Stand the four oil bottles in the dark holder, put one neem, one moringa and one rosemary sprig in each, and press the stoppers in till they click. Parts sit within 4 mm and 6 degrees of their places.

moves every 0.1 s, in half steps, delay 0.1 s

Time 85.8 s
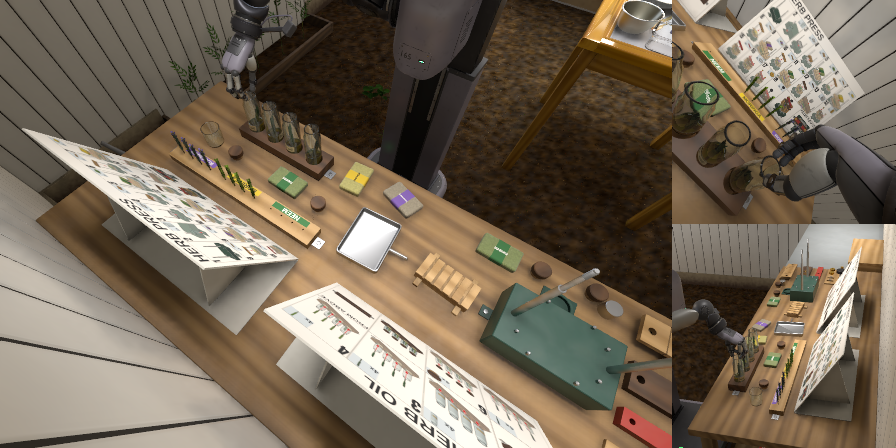C561 R449624410500600500442500419020t513523605i520556606m505556606r492534555e463593503

R502486499
R502466499
R503444488
R505426468
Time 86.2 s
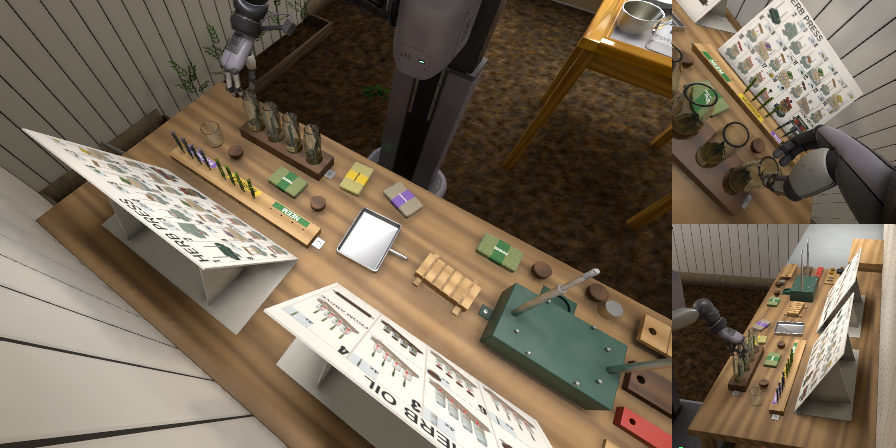C561 R449622410500600500442500419020t513523605i520556606m505556606r492534555e463592503

R506432437
R509460404
R510490380e488438395
R513508368e493450381
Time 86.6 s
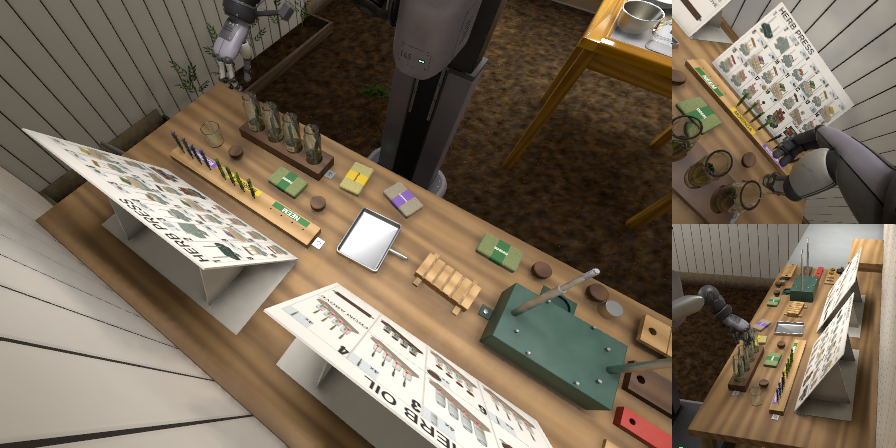C561 R450612401500600500442500419020t513523605i520556606m505556606r492534555e462583494

R512514363498500501500
R512516363
R513516365
R513516368
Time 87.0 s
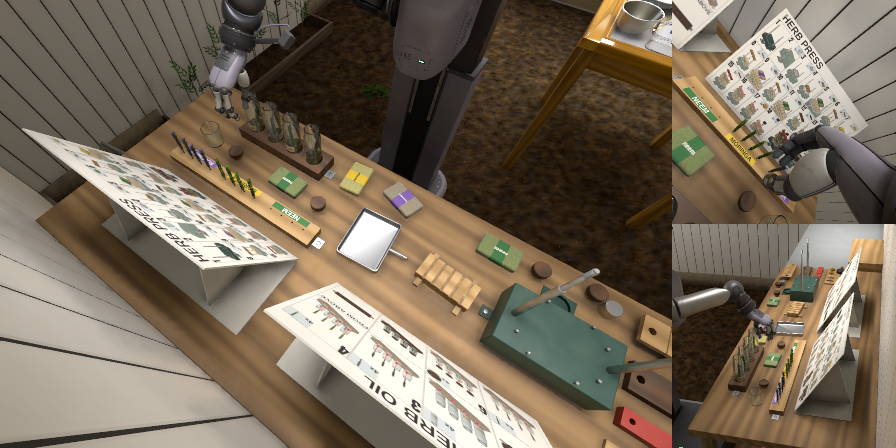C561 R451614377500600501442501419020t513523605i520556606m505556606r492534555e462574469

R513522380
R509532404
R508546435
R503558465
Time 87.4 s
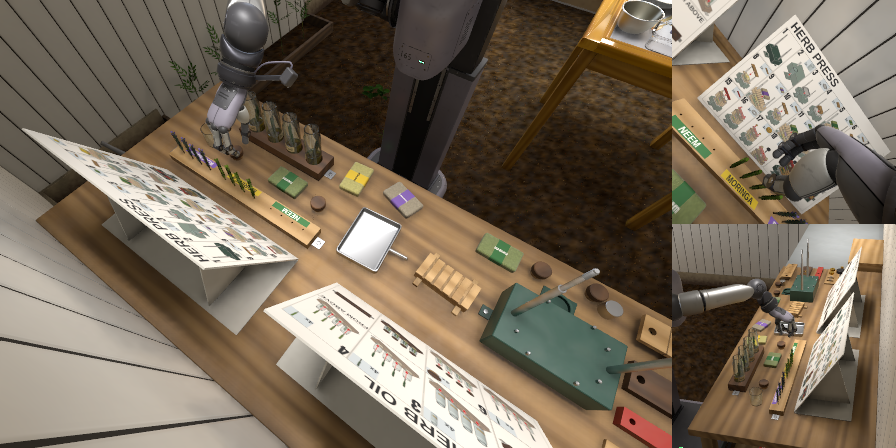C561 R453617360500600501442501419020t513523605i520556606m505556606r492534555e465574454

R503566485
R502570496
R502566499
R503562500
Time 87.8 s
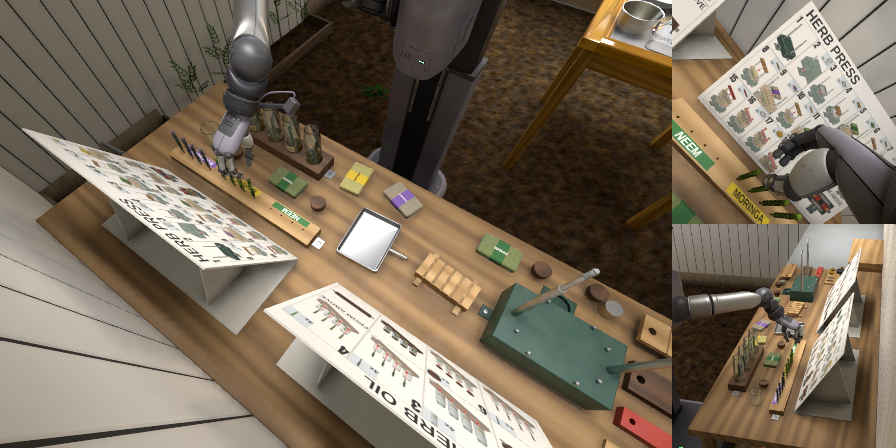C561 R453628355500600500442500419020t513523605i520556606m505556606r492534555e465577450

R503546500
R503528500
hold
hold
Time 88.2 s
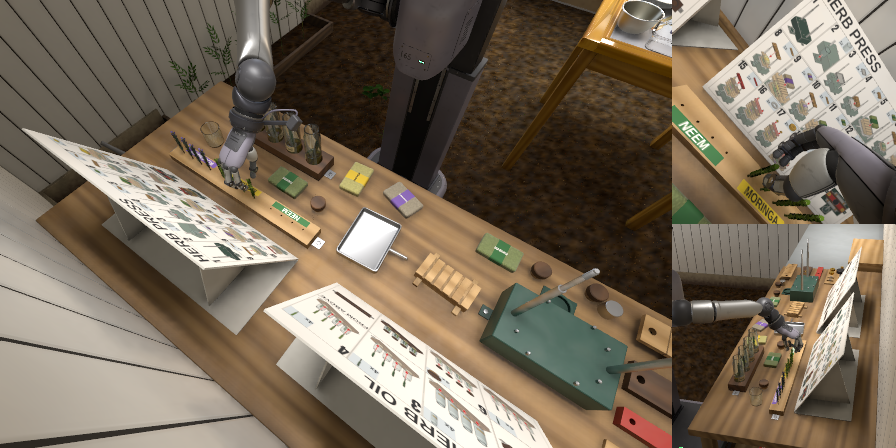C561 R453636355500600500442500419020t513523605i520556606m505556606r492534555e464580449

hold
hold
Rt500507500i500493500m500494500
hold
Rt500507500i500493500m500494500
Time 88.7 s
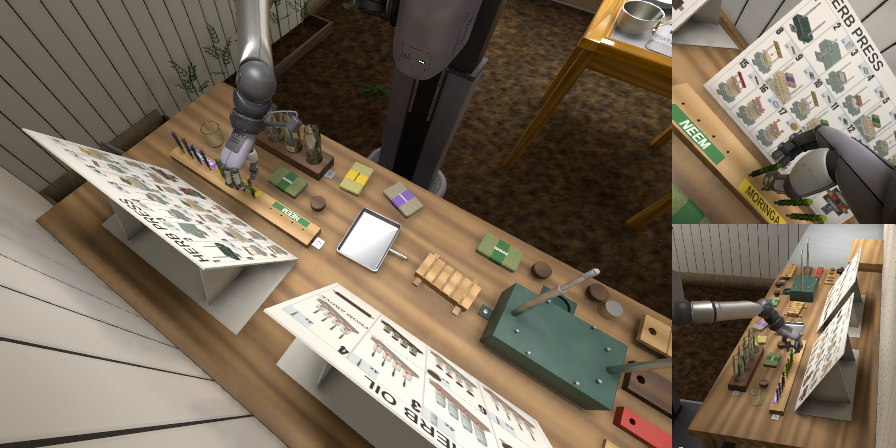C561 R453637355500600500442500419014t513526605i520552606m505553606r492534555e464580449

Rt500506499i499493499m500494499
Rt500506499i500493499m500494499
Rt500501500i500498500m500494500
Rt501502499i499498499m500499500
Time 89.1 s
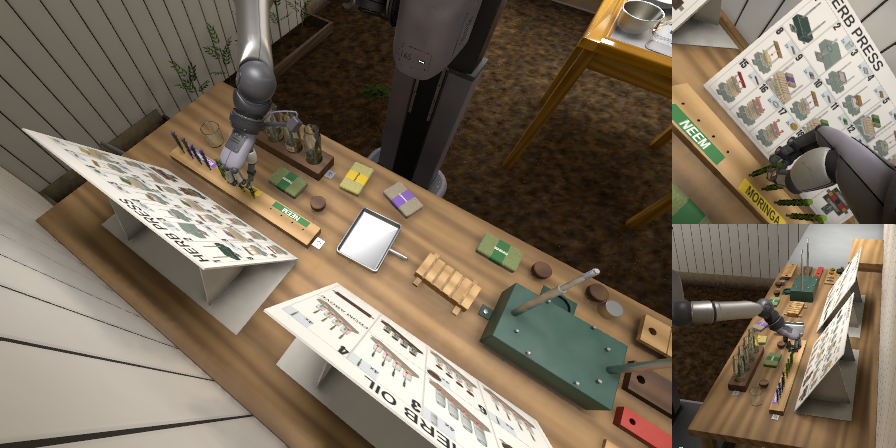C561 R453637355500600500442500419002t512531605i521546606m506546605r492534555e464580449

Rt501506498i498496498m500500499r500500499
R503486500r500500498
R503462500
R504428502r500500498
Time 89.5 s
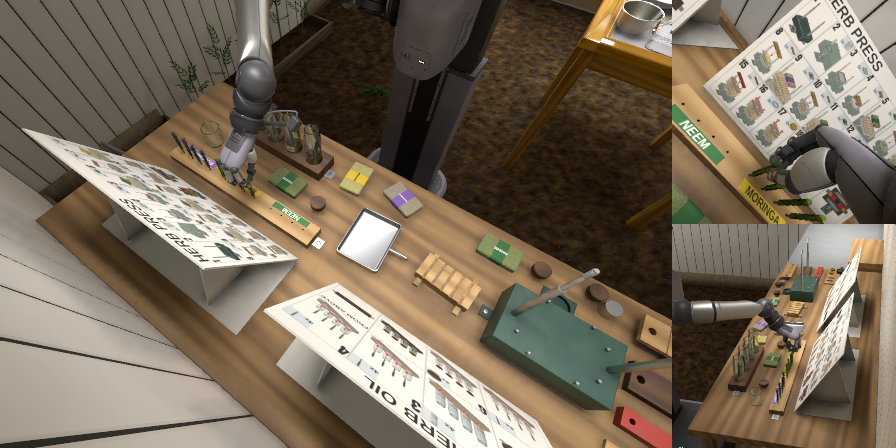C561 R453636355500600500442500419002t512531604i520546606m506546605r492534554e464580449

R508394504t502505499r500500498
R518374514
R537370527
R560384544
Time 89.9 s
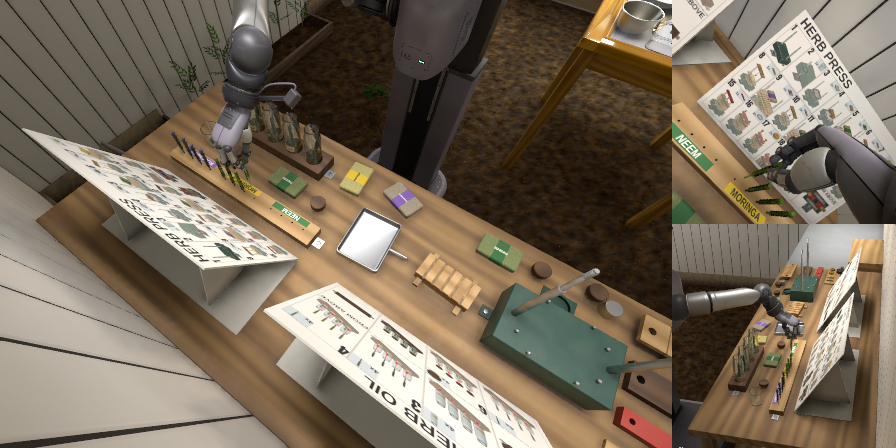C561 R455620356500600500442500419002t512531605i520546606m506546605r492534552e466575451

R581404561e504458553
R596426574t502506498m499498499r500501499
R605442582
R608456586r500501499
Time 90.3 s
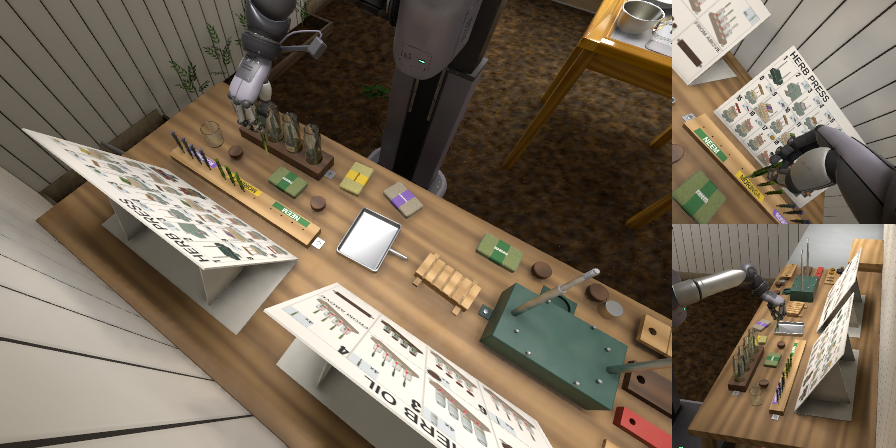C561 R467604366500600499442499419002t512532604i520546606m505546605r492534551e467567459

R607470584r500500499
R594490574r500500499
R570512554
R544524534
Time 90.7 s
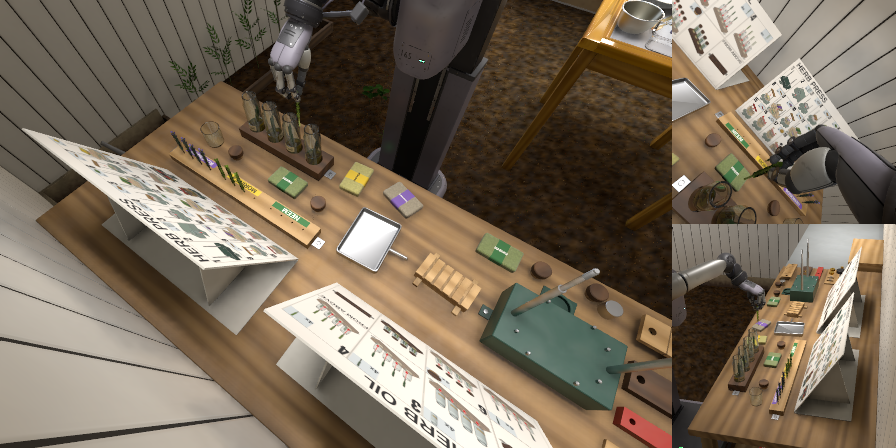C561 R484600379499600499442499419001t512532604i520547606m505545604r492535550e468563468

hold
R511510504
hold
hold
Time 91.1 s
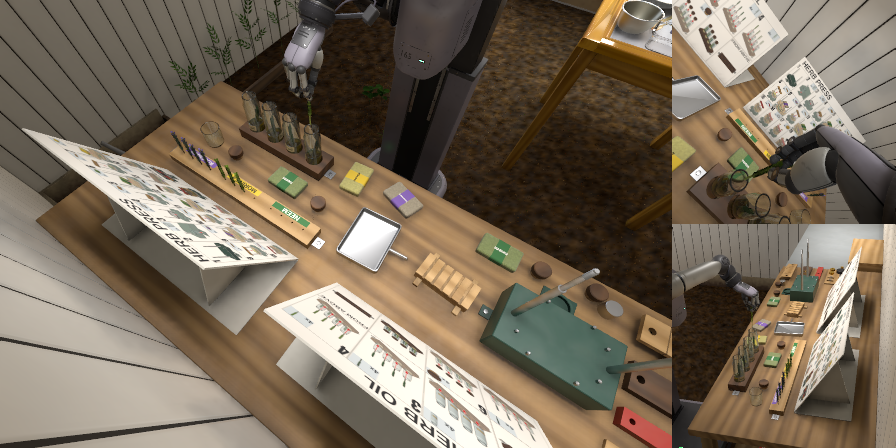C561 R487603382500600500442500419001t512532604i520547606m505545604r492535550e468563470

R503500500
R503504500
R502522499t502504499m500499500
R503546498
R503576498t502503499r500500501
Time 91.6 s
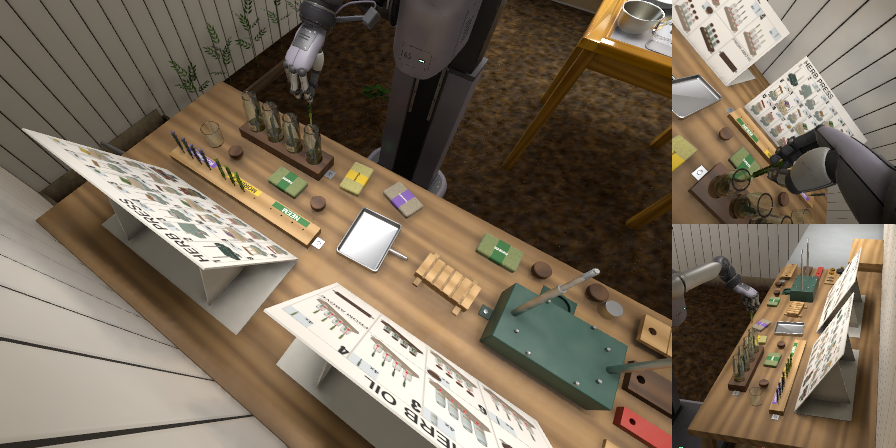C561 R487605382500600500442500419001t512532604i520547606m505545605r492535550e467563470

R504594499m501500500
R506594501t501503499i499497499
R506578501r500500501
R506550501
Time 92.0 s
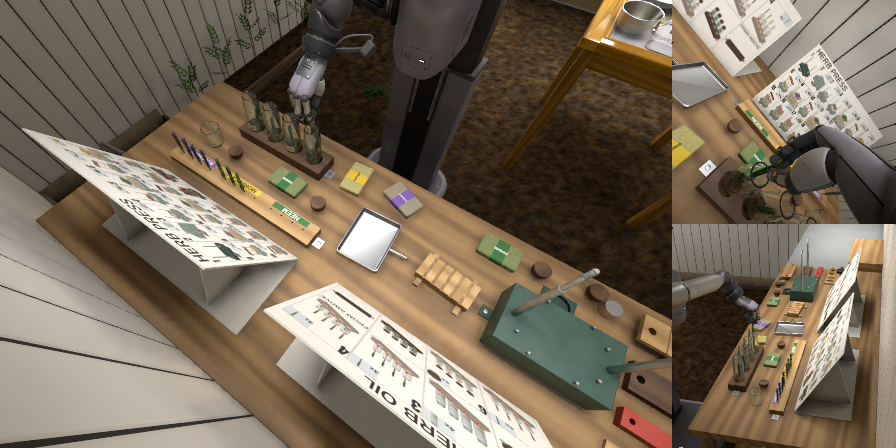C561 R488619382500600500442500419002t512531604i520546606m506546605r492535551e465566468

hold
Ri500497499
hold
Rr500499501
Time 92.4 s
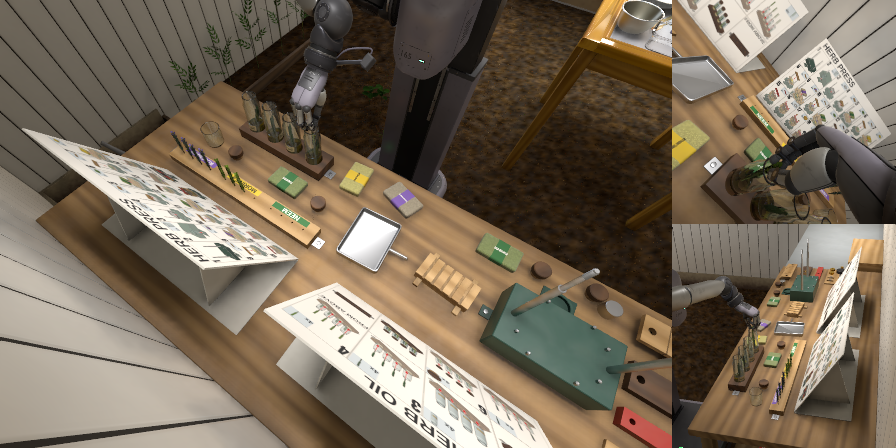C561 R488624382500600500442500419002t512531604i520547606m506546605r492535551e465568467

hold
Rt501502500i499498500
Rt500499500i499500500r500501499
Rt500498500i500501500m500502500
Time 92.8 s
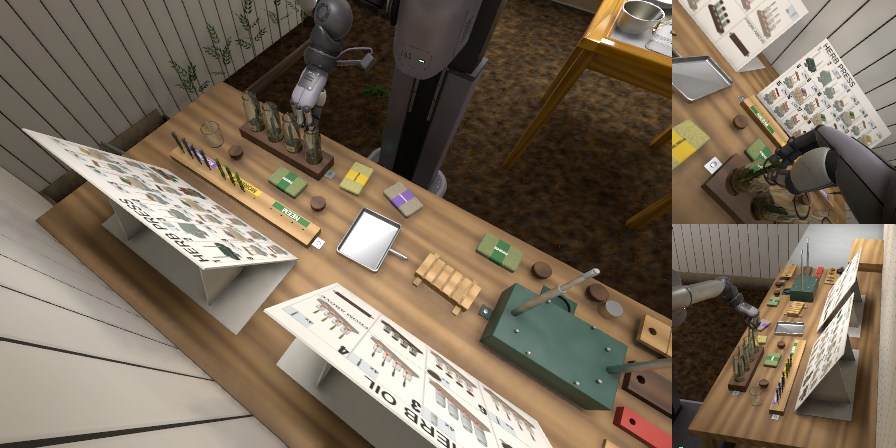C561 R488624382500600500442500419003t512531605i520547606m506546605r492534552e465568467

Rt500497500i500503500m500503500
Rt500496500i500504500m500505500
Rt500493500i500508499m500508500r500500501
Rt501495500r500499503
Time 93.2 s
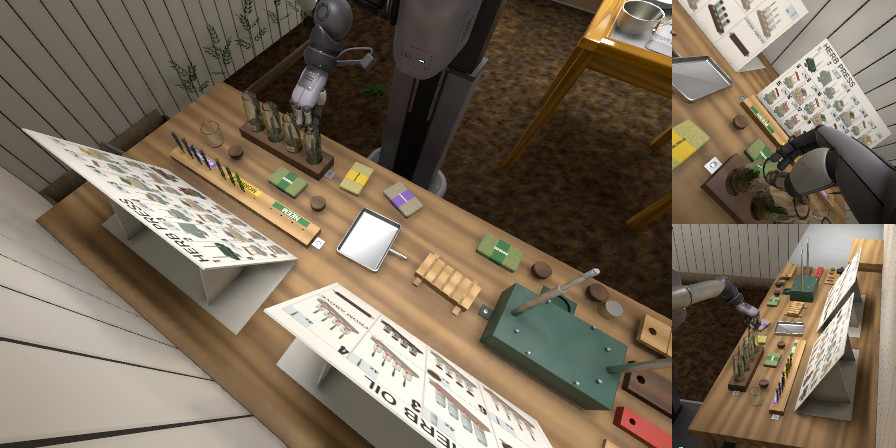C561 R488624382500600500442500419010t512527605i520550606m506550605r492535551e465568467

Rr500499503
Rr500499503
hold
hold
hold
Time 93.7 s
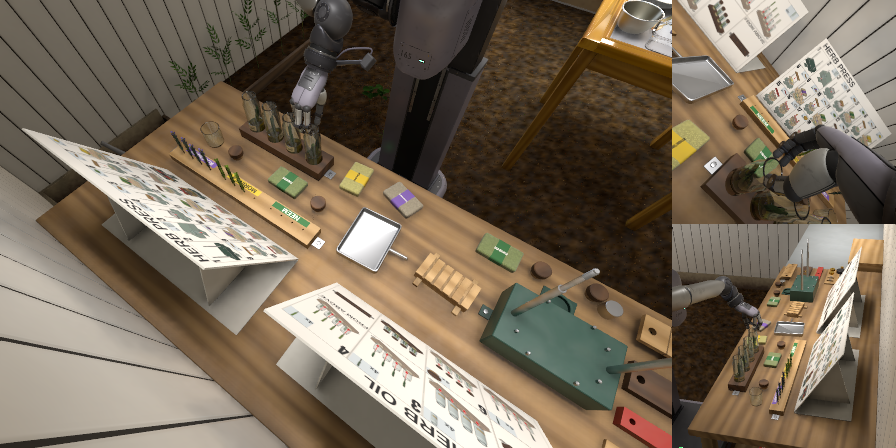C561 R488624382500600500442500419020t512523605i520556605m506555605r492534555e465568467

R500486497
R496464495e502498506
R476444486
R445434469
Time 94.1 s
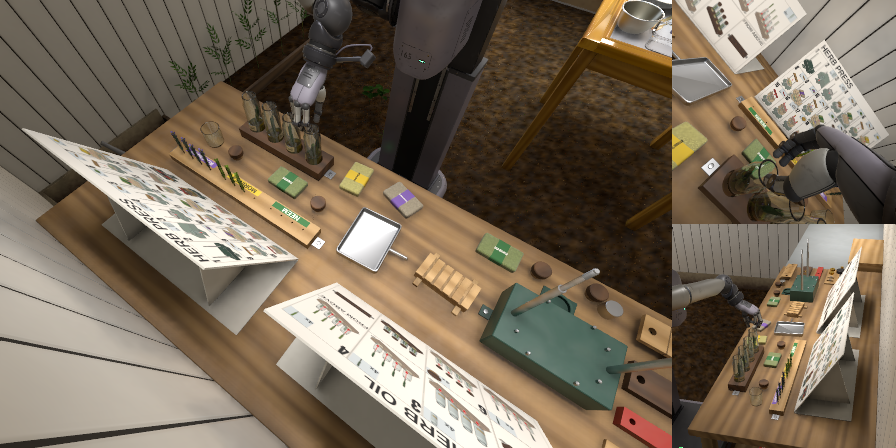C561 R487621382500600500442500419020t512523605i520556605m506555605r492534555e465568467

R415446453
R392470440
R381496433
R376514430
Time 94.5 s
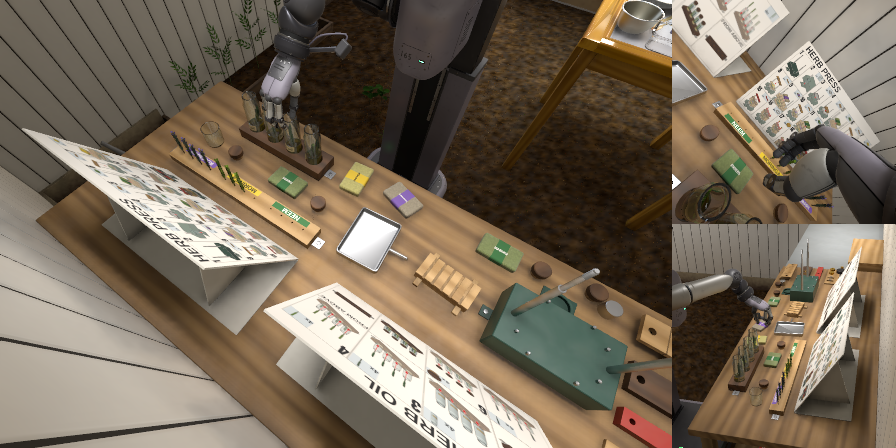C561 R474613374500600500442500419020t512523605i520556605m506555605r492534555e465568467

R384528436
R398540445
R421550458
R442558469
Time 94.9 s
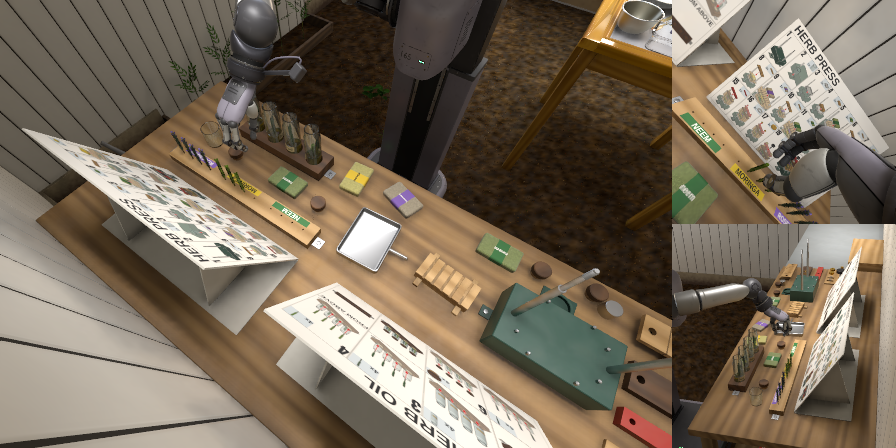C561 R455618364500600500442501419020t512523605i520556605m506555605r492534555e464572460

R461564477
R475570484
R485570491
R495566497
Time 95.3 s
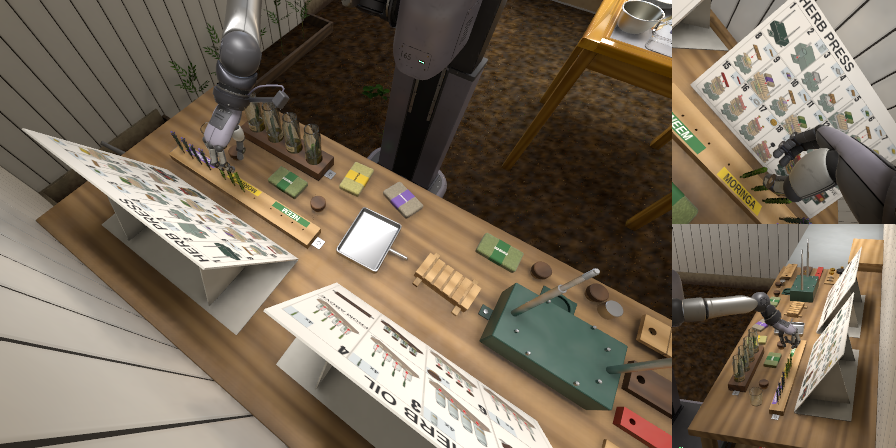C561 R448629360500600500442500419020t512523605i520556605m506555605r492534555e463577455

R500550497
R503530500
hold
hold
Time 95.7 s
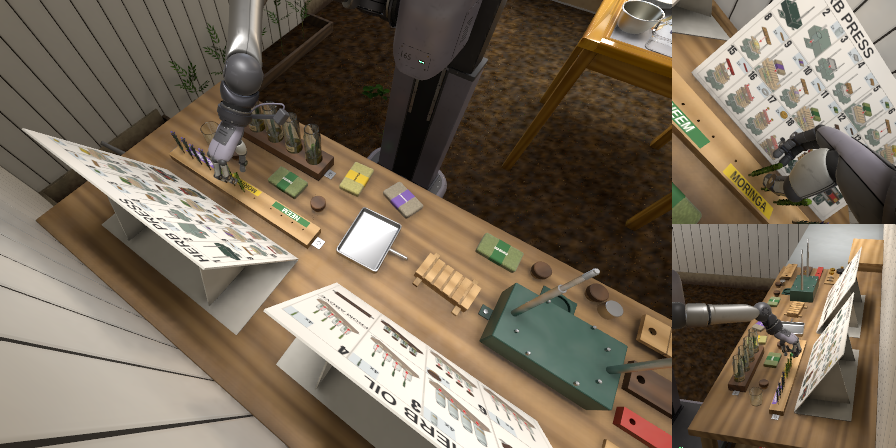C561 R447637360500600500442500419020t512523605i520556605m506555605r492534555e462580454

hold
hold
Rt500506500i500496500m500496500
hold
Ri500496500m500496500
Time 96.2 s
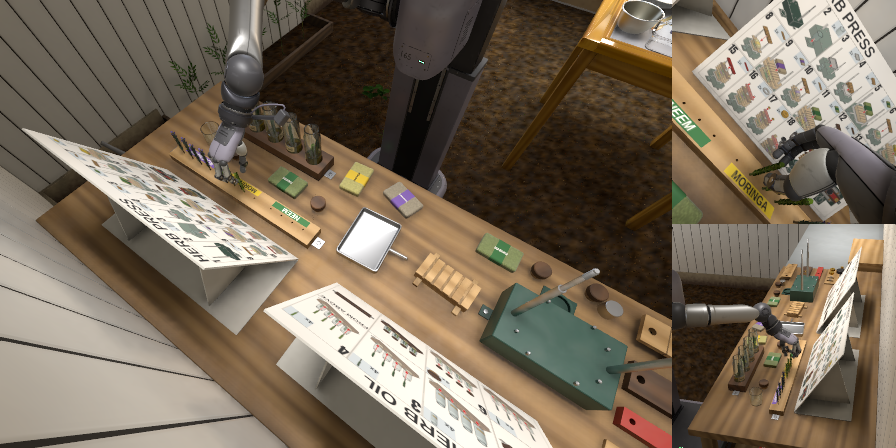C561 R447637360500600500442500419015t513526605i520554605m506553605r492534555e462581454

Rt500505500i499496500m500496500
Rt500505500i499496500m500496500
Rt500505500i500496500m500495500
Rt500505500i500496500m500495500
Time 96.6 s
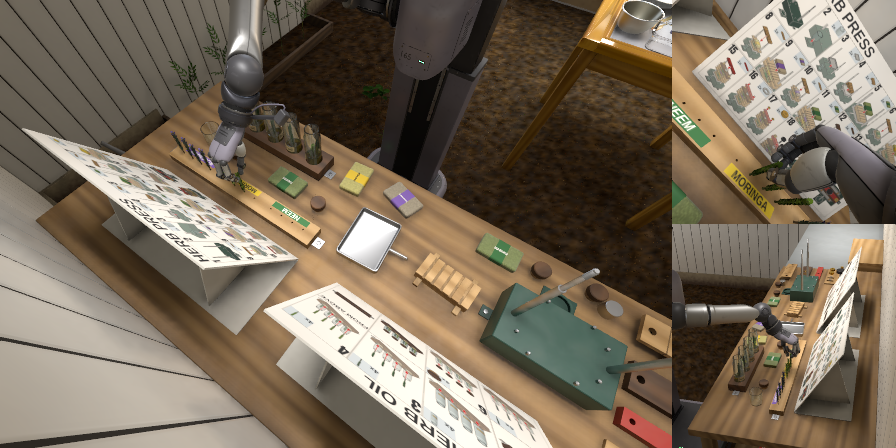C561 R447637360500600500442500419005t513531605i520550605m506548605r492534555e462581454

Rt500500499i500501500m500495500
Rt500504499i499499500m500499500
Rt501508497i499496499m499499499r500500499
R502486499t501507498i500496499m499500499r500500498
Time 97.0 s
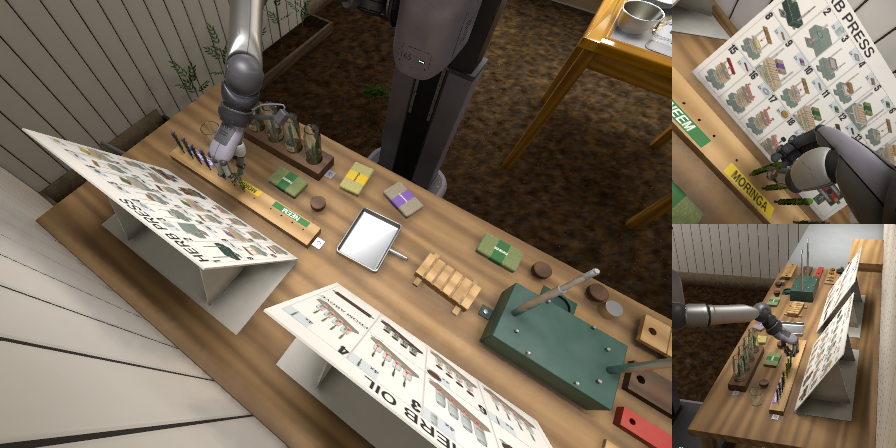C561 R447637360500600500442500419003t513532605i520550606m506545606r492534555e462581454

R502464499r500500497
R503430500
R508398504t501504499m500499500r500501498
R517376515i499496499
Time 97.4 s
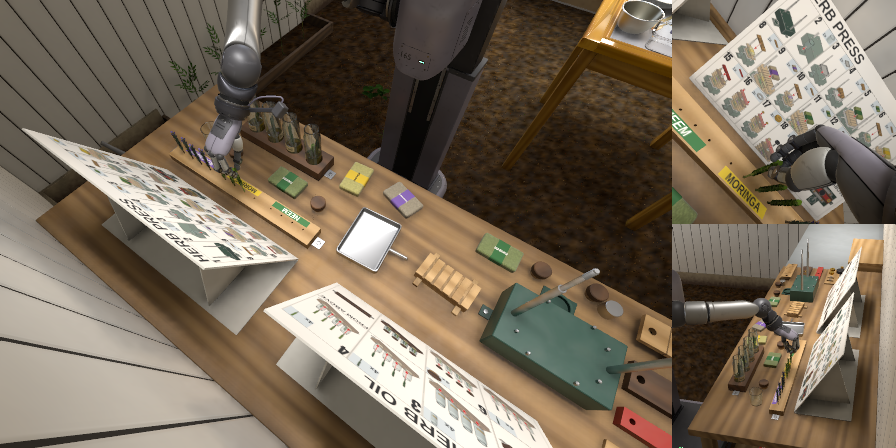C561 R447628360500600500442500419001t512534604i521549606m505545605r492534552e463577454

R530372532e508460532
R548382551
R564402572
R578424586
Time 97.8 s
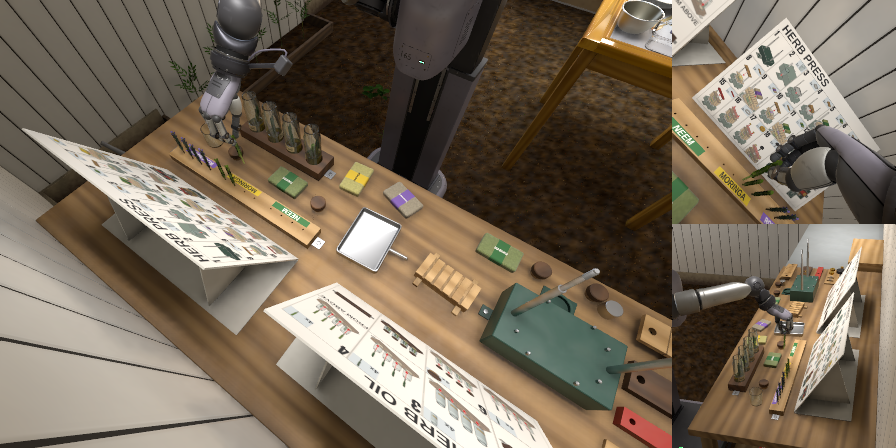C561 R452611365500600500442500419001t512533605i521549606m505545605r492535551e464572459

R587440597
R591456599t501505498i498495498m500499499r500500499
R591470599t501506498
R580490585r500500499
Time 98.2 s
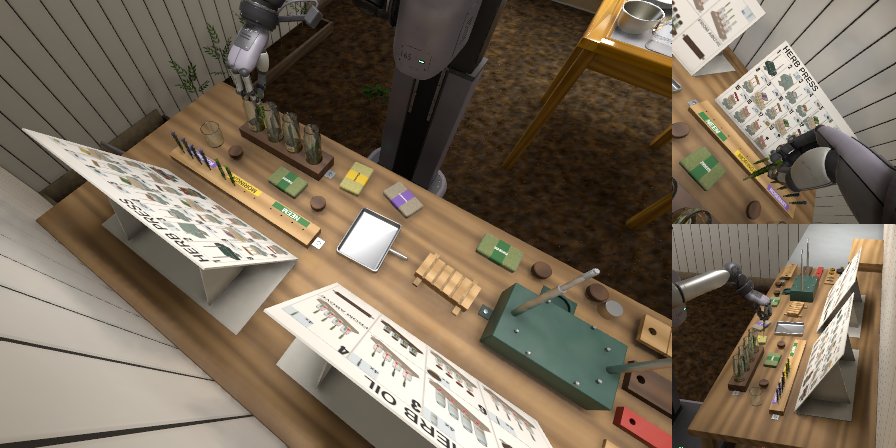C561 R465601381499600499442499419001t512533604i520549606m505544605r492535551e464568472

R559512566
R536524540
R519520518
R509510505
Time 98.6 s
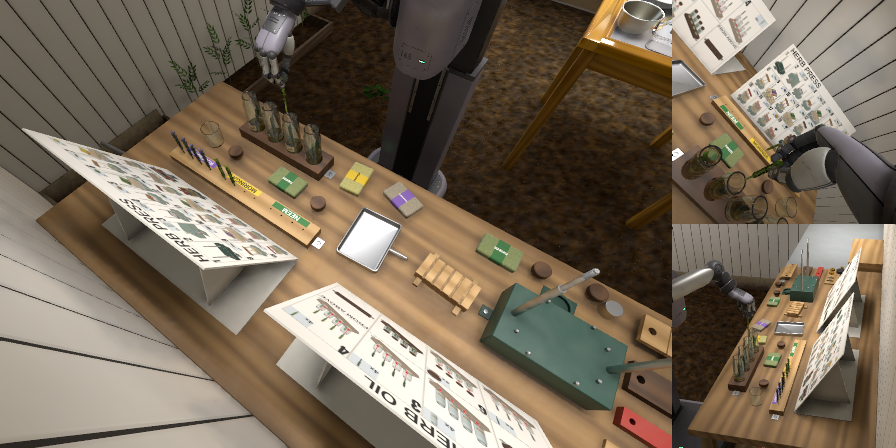C561 R474602391499600499442499419001t512533604i520549606m505544604r492535550e464569481

R506502501502500499500
R503500500
hold
R502504499
R502522496t502505499
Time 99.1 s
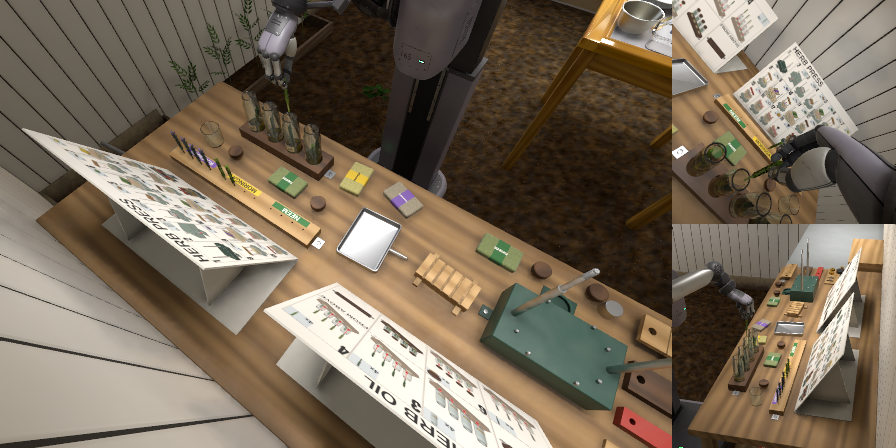C561 R475603392500600500442500419001t512533604i520549606m505544604r492535550e464569482

R502546496t502504499i500496499
R503576498
R503594500m500501500r500500501
R506594501t501504499
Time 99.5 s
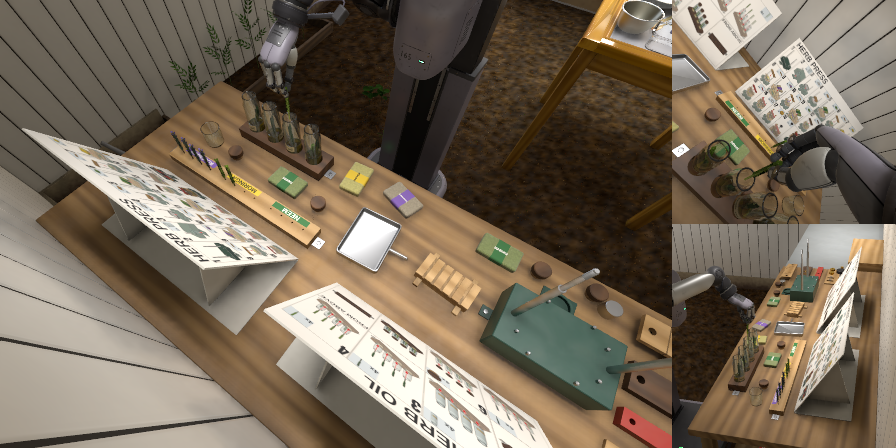C561 R475609391500600500442500419001t512533605i520549606m505544604r492535550e463571482

R506578501
R506550501t501503499r500500501
R503526500m500499500
hold
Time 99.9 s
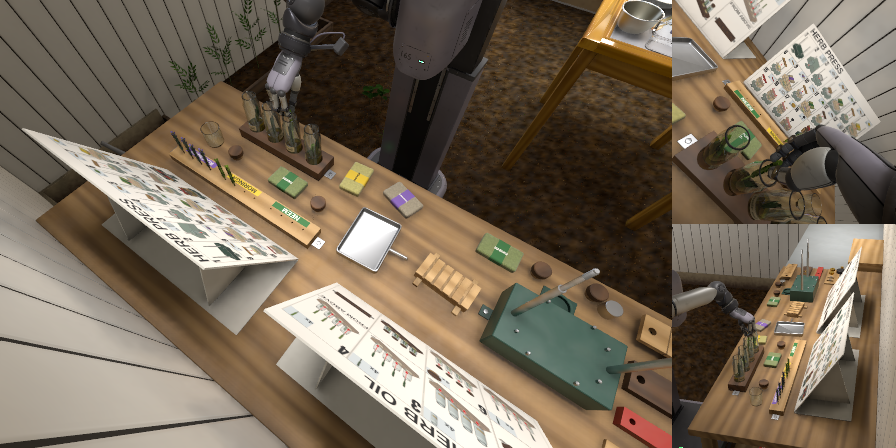C561 R476624391500600500442500419001t512533605i521549606m505545604r492535551e461575481

hold
hold
Ri499497499
hold
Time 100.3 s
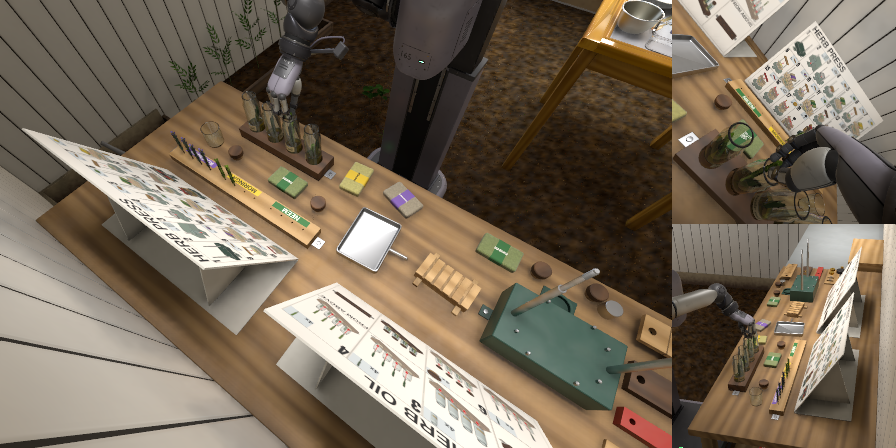C561 R475624391500600500442500419001t512533605i521549606m505544604r492535552e461575481

Rt500501500i500499500
Rt500499500i500501500m500501500
Rt500498500i500502500m500503500
R502498499t500497500i500504500m500504500
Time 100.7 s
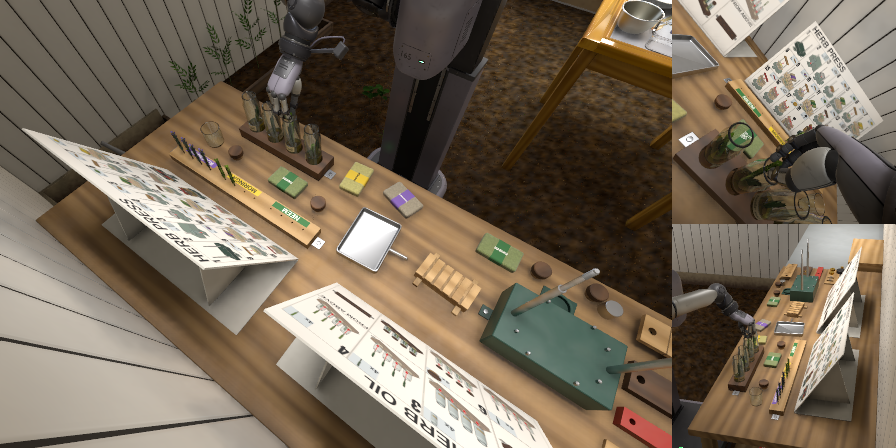C561 R475624391500600500442500419003t512532605i521550606m505545604r492535552e461575481

Rt500495500i500505500m500505500
Rt500492500i500507500m500508501r500500502
Ri500504500r500499503
Rt501496500i499501500
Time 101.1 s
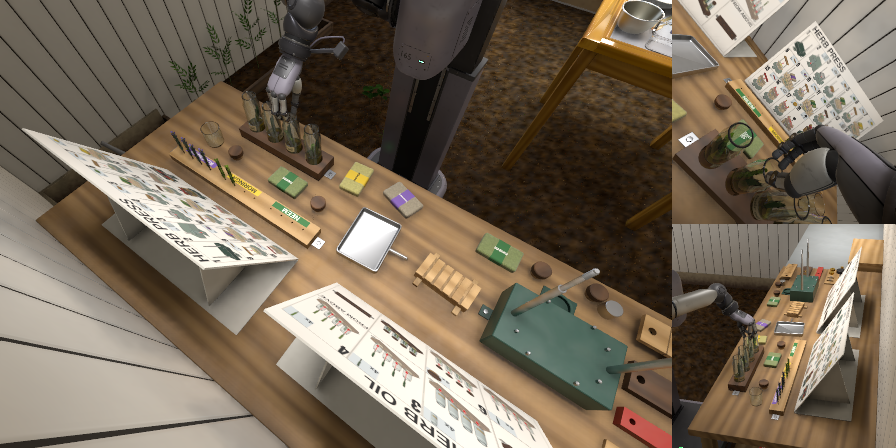C561 R475624391500600500442500419016t512526605i521556606m505552605r492535553e461575481

Rm500502500
Rr500500501
hold
R502494499
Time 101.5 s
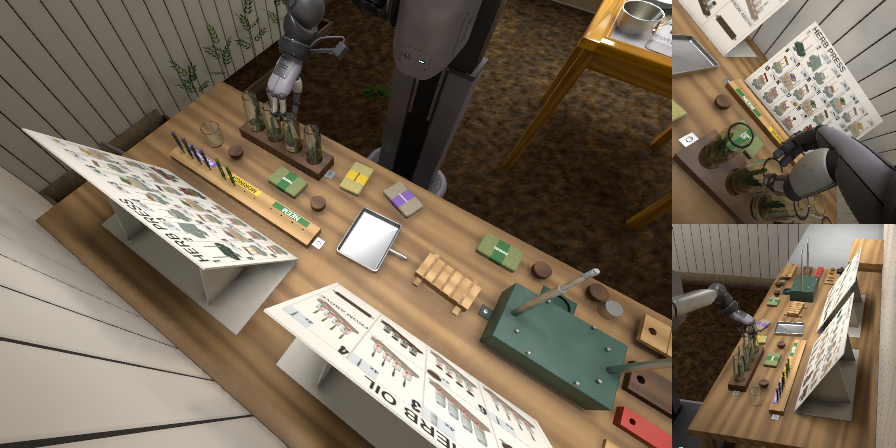C561 R475624391500600500442500419020t513523605i520556606m505555605r492534555e461575481

R499476498
R491454492
R468438472e503488488
R442438452
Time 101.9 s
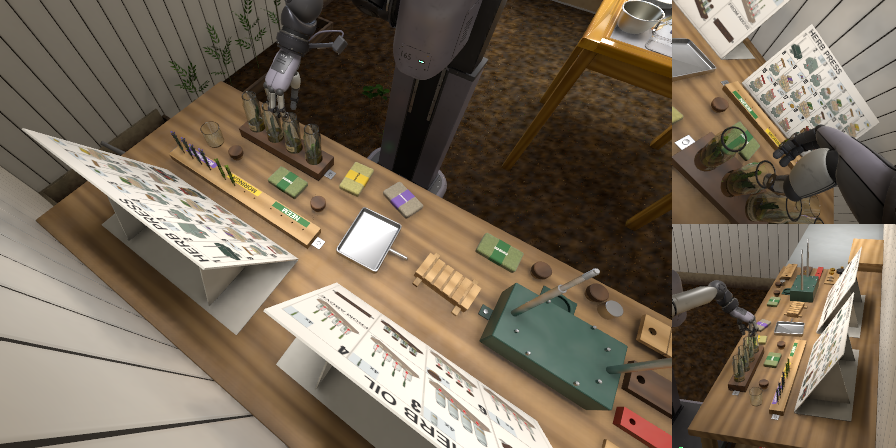C561 R474620391500600500442500419020t513523605i520556606m505555605r492534555e462574481

R416458431
R401484420
R393508416
R395524418
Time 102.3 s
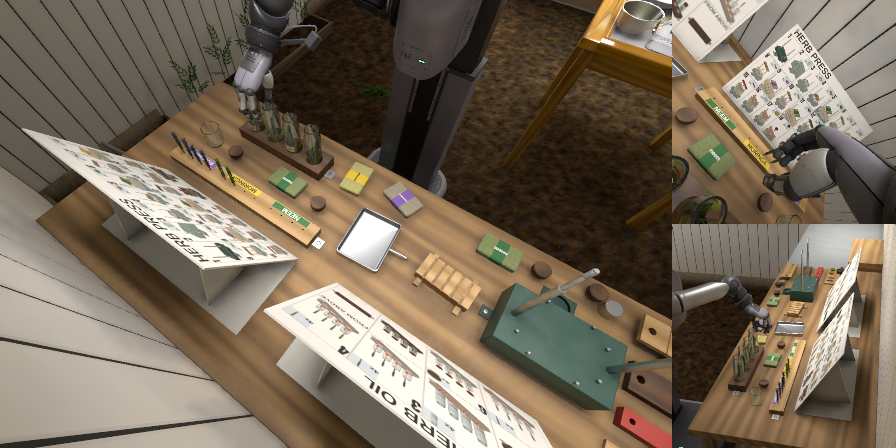C561 R461613380501600501442501419020t513523605i520556606m505555605r492534555e462573475

R408536428
R426546441
R445554456
R461562470
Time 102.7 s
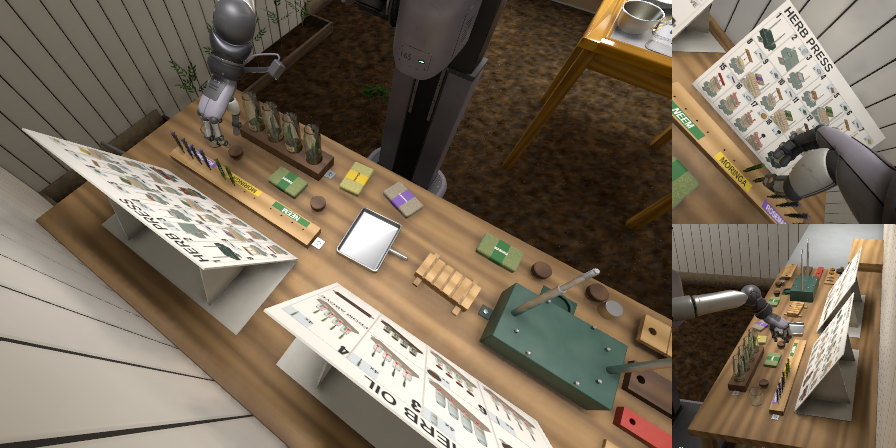C561 R446619368501600501442501419020t513523605i520556606m505555605r492534555e462575464

R474568480
R485570487
R492566493
R498558497
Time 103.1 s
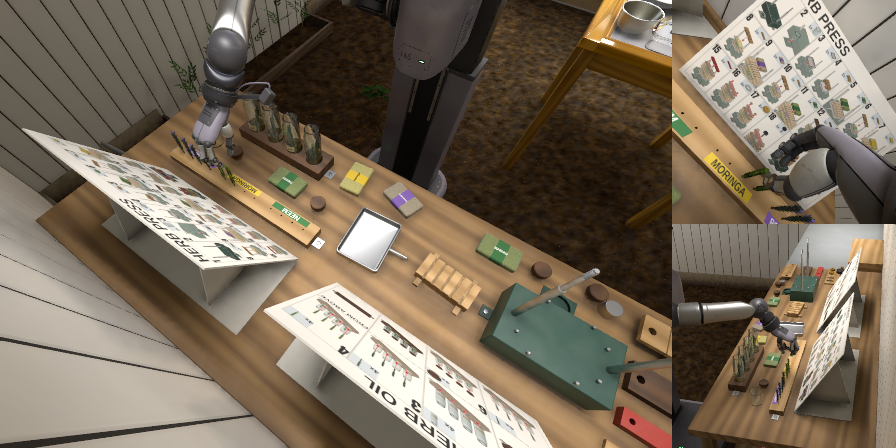C561 R441631364500600500442501419020t513523605i520556606m505555605r492534555e462579459

R502538499
R503520500
hold
R503500500
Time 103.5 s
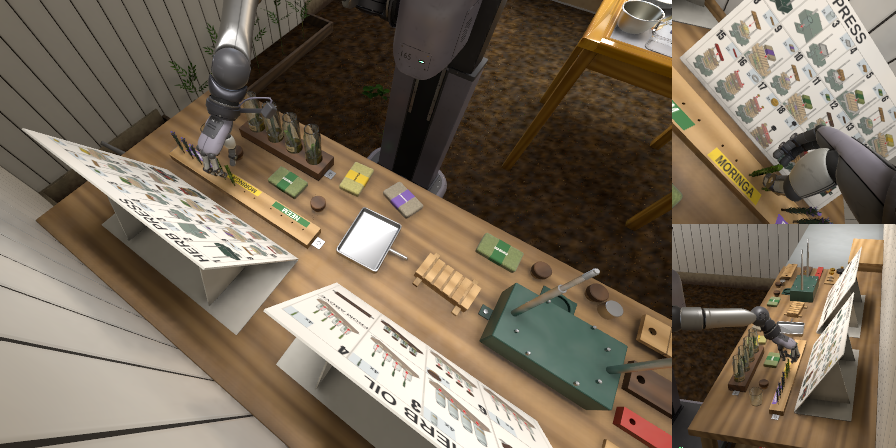C561 R441637364500600500442500419020t513523605i520556606m505555605r492534555e461581458

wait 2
Rt500506500i500493500m500495500
hold
Rt500506500i500493499m500495500
Rt500505500i500493499m500495500
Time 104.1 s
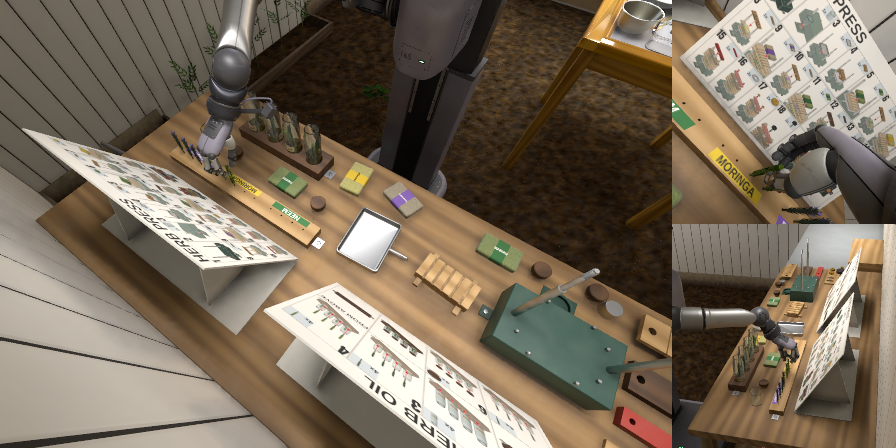C561 R441637364500600500442500419012t513527605i520551606m505552605r492534555e461582458

Rt500505500i500494500m500495500
Rt500505500i500495500m500495500
Rt500503499i500499499m500499499
Rt500507497i499499498m500498498r500500498
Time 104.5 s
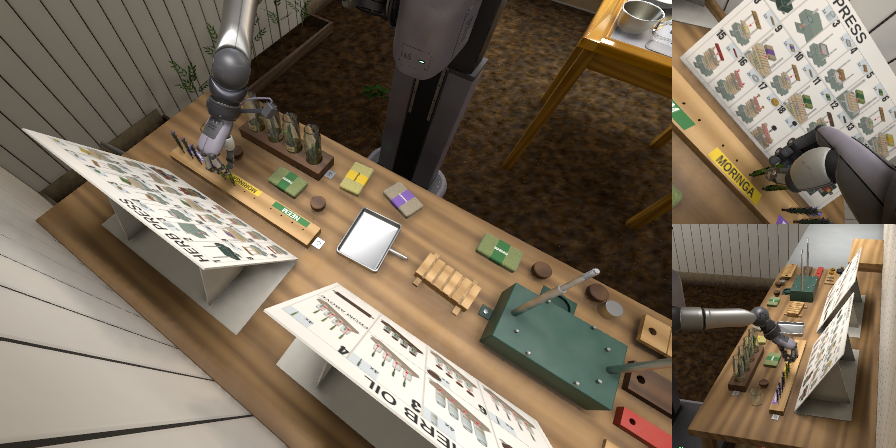C561 R441637364500600500442500419003t513531605i520545606m505548606r492534555e461581458

R503486500
R503464500t500507498i500497500m500495499r500500497
R503430500m500494498
R504398505
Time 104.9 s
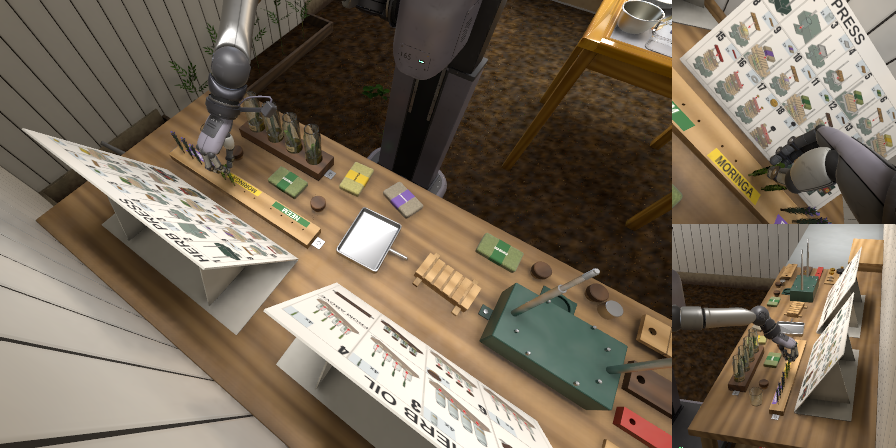C561 R441635364500600500442500419001t513533604i520545605m505548606r492534553e461581458

R512376516r500500498
R524372537
R539382559
R551402582e499478580
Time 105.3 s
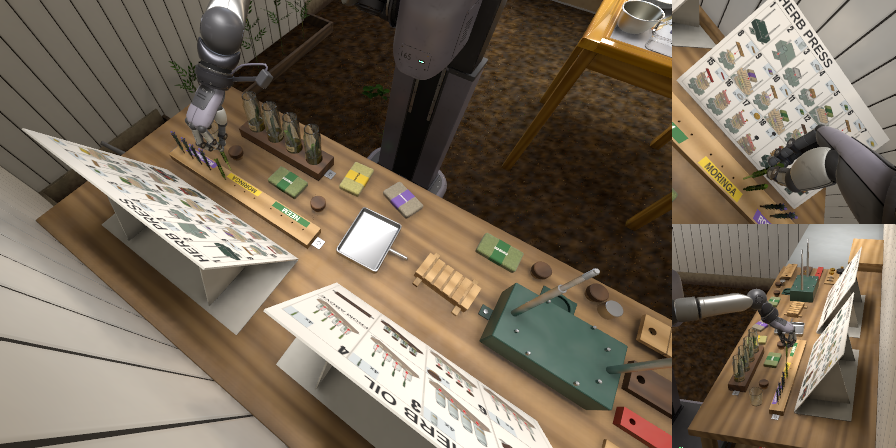C561 R443615367500600500442500419001t513532605i520543606m505548606r492534551e463573463

R562424599r500501499
R568440609
R570456615
R572470614
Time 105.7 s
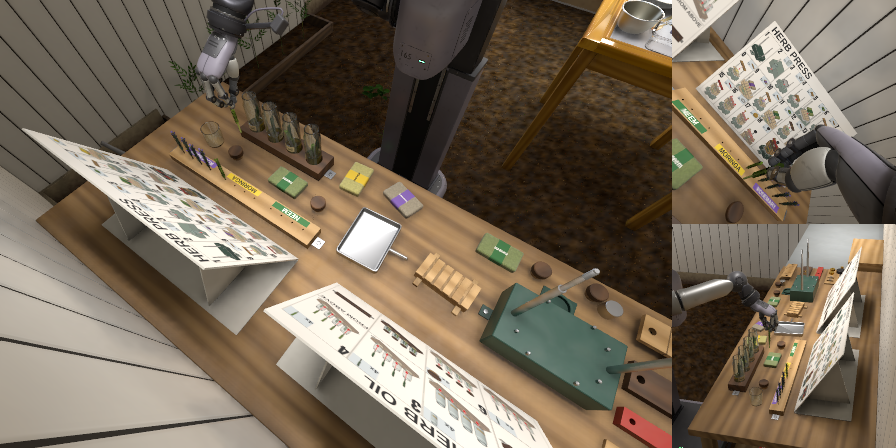C561 R451604381500600500442500419001t513532605i520543606m505548606r492535550e462572475

R562490599
R547514573
R529524543
R516522520
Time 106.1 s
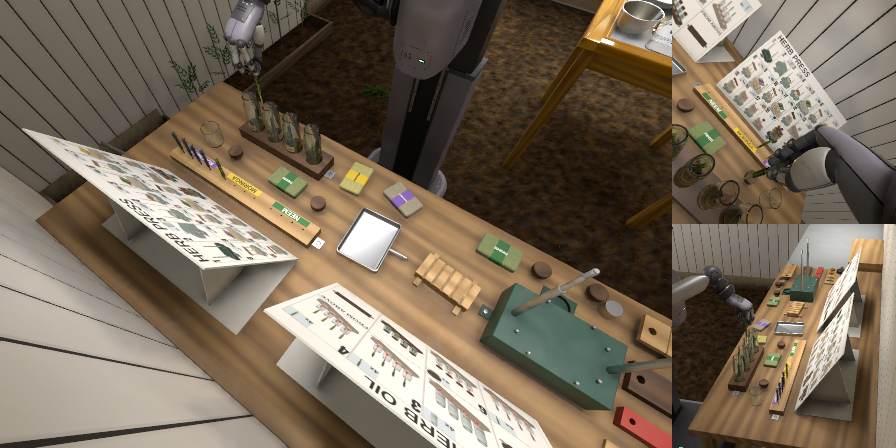C561 R461600398500600499442499419001t513532605i520543606m505548606r492535550e463575490

hold
R504502502
hold
hold
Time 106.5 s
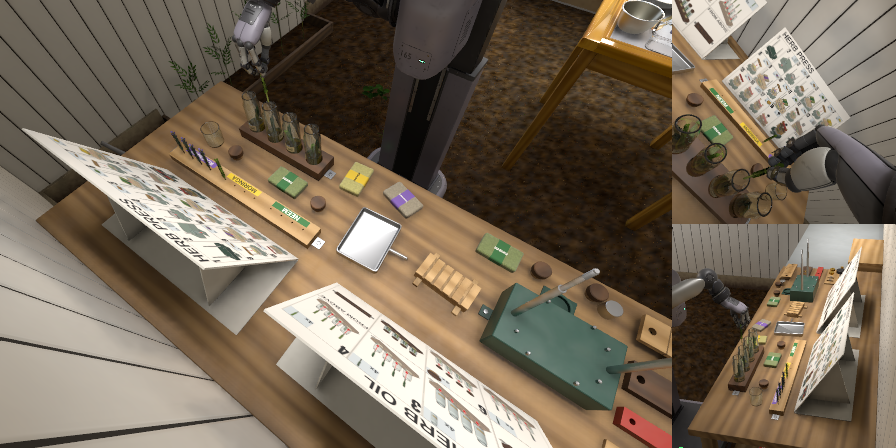C561 R463603401500600500442500419001t513532605i520543606m505548606r492535550e463577492

R500522500
R500546500t501506498i499499499m500496498
R502578499t501505498r500500501
R504594499i499500499
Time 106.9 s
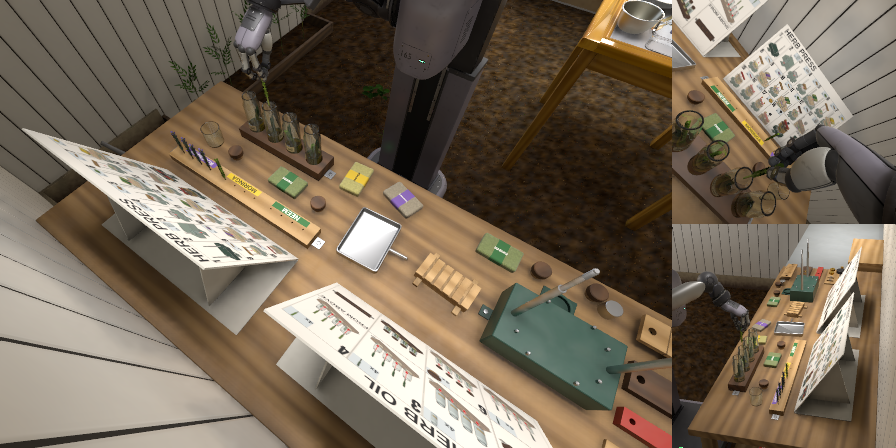C561 R462608401500600500442500419001t513532605i520544605m505548606r492535550e462579493

R506594498t500505499
R506580498t500504499i500499500r500500501
R506550498m500497499
R504524499
